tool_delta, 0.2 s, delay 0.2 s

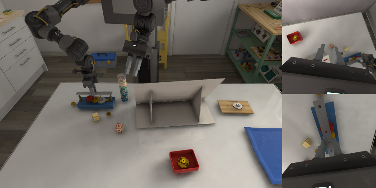R -310 657 804, 0 100 0, 5 0 100, 24. L -62 414 627, -31 81 -50, -85 0 53, 29. Base. Camera 758, -3 65 76, 100 5 0

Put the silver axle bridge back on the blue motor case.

R500500510500500501494 L500500500 B500500500
